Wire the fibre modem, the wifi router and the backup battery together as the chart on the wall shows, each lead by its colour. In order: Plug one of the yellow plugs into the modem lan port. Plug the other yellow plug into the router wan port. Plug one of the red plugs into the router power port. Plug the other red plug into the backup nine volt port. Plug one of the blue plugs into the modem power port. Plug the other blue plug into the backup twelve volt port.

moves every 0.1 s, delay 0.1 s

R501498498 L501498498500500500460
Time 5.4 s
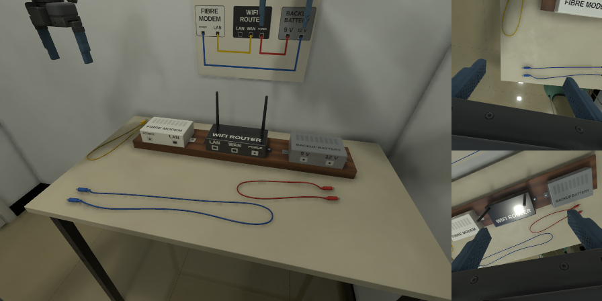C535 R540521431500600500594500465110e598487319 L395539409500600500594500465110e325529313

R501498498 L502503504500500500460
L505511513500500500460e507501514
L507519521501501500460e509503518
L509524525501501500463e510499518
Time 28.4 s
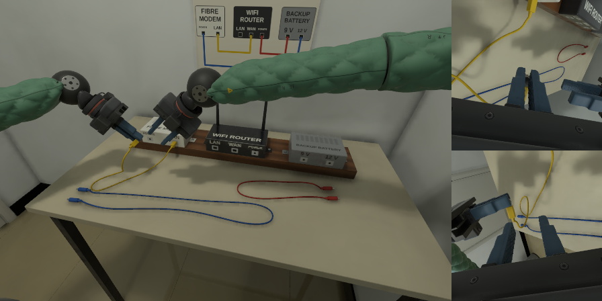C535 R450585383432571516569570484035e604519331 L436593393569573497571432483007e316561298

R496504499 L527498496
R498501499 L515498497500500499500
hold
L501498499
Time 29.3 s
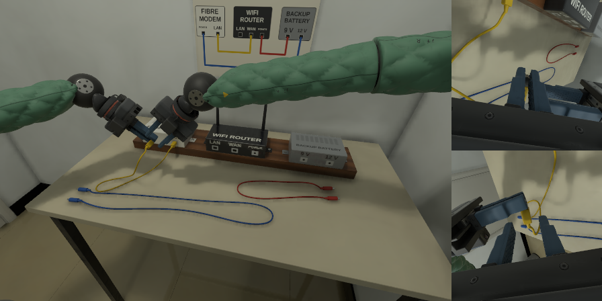C535 R448587384431571516569570483035e602520333 L446592391571570497569429483007e318558303

hold
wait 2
R493507501500501501500e488507506
R486514503499501501500
R485515503
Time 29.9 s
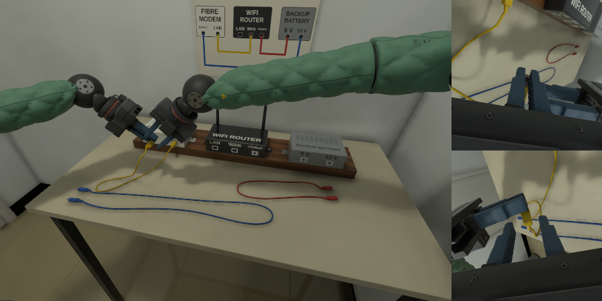C535 R447588384431571516569571483035e601520333 L446592391571570497569429483007e318558304

R490510502499501500500
R495504499
hold
R501498499 L501498498
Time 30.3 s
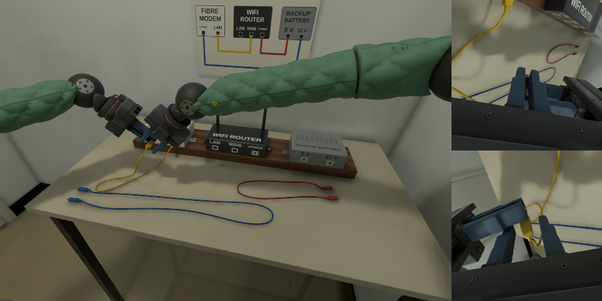C535 R442593385431571516568571481035e596522335 L446593391571570497569429483007e318558303

R501499499500500500465
hold
hold
hold
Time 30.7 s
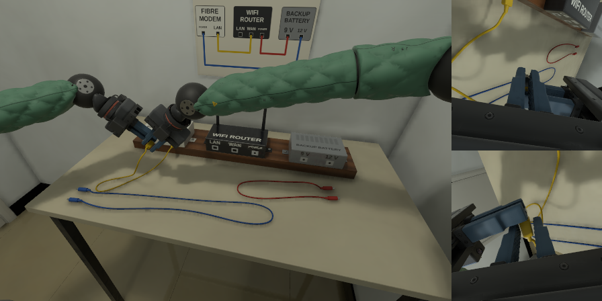C535 R442593385431571516568571481014e596522335 L446593391571570497569429483007e318558303

hold
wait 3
L500498499500500500515
hold
hold
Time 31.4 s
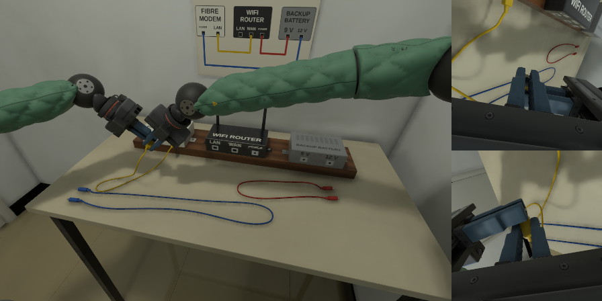C535 R442593385431571516568571481013e596522335 L446593391571570497569429483017e318558303

hold
L496494499500500500510
L487486499
R507499499 L475482500500500508500
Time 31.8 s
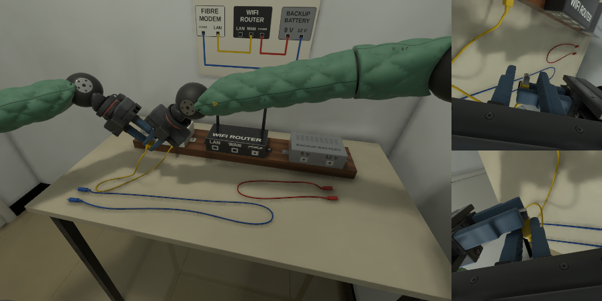C535 R442593385431571516568571481013e596522335 L444591392571570497569429483032e318558303

R518500499 L464484502500499523500
R535503500500500497500 L458492506500498534500
R551507500499500492500e529504491 L455499509500498538500
R560510500497499486500e525495489 L457503510500498536500
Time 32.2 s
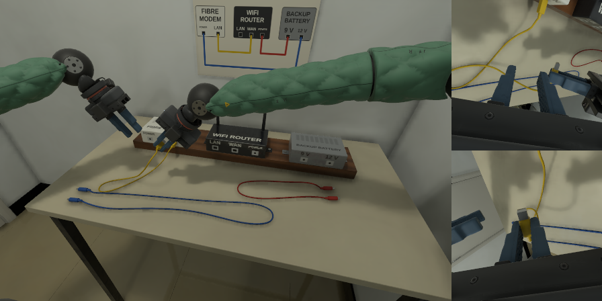C535 R453595386433573516570568481013e602523334 L429587394544590499589456485032e318557304

R561510499496499481500e517486489 L463505508500498531500
R562510499495499476500e507478490 L469506506500499525500
R563511499494499472500e497475493 L475505505500499517500
R563512502494499470500e488474496 L484503504501500511500
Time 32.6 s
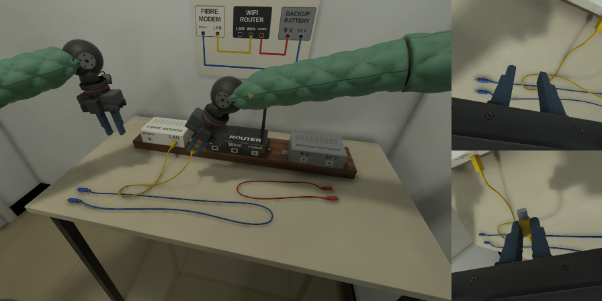C535 R478600386456589510587545478013e611516327 L414590397506600499599494487032e320553310

R560515507494500469500e478478501
R551518513494500473500e472487506 L500499499
R537521519496500480500e472500511
R522520520498500488500e478510513 L500498499
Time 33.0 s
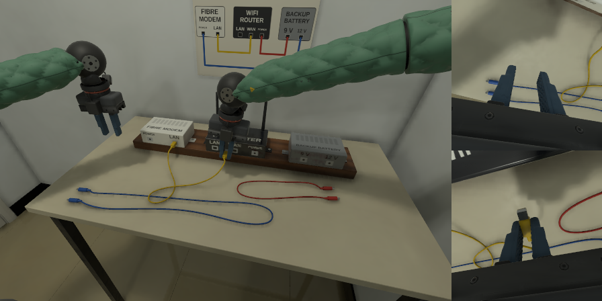C535 R501607390493600501597507477013e606506326 L411591399500600500599500486032e321553312

R511517517e485515512
R505510511e490513509
R502503504
hold
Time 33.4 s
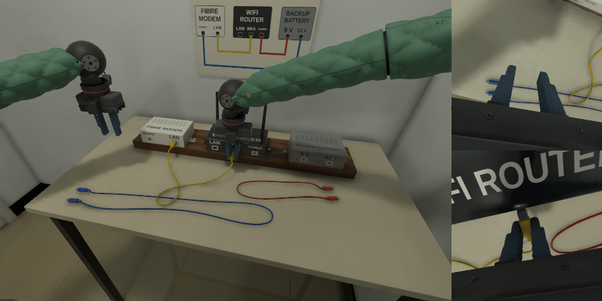C535 R505614396500600500597500476013e602509328 L411591398500600500599500486032e321553311

hold
hold
hold
hold
R501498501
